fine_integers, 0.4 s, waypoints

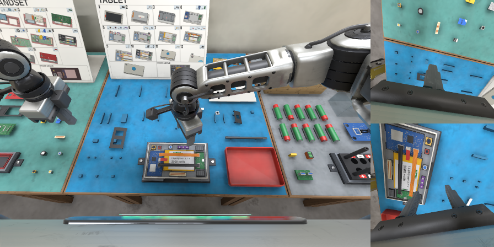R 359 0 57, 0 0 -100, 90 43 0, 63. L 374 340 112, 0 0 -100, 100 0 0, 0. Base. Head 0 58. Camera 109 0 518, 53 0 -85, 0 -100 0
35859,24,5717,-16784,-26516,42,6312,37365,34044,11240,22244,22162,53,0,0,0,0,0,10132

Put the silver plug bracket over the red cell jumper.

42458,-2241,5805,-9058,-30099,9,6312,37360,34046,11230,22246,22161,51,11,-2,4,0,-2,10112
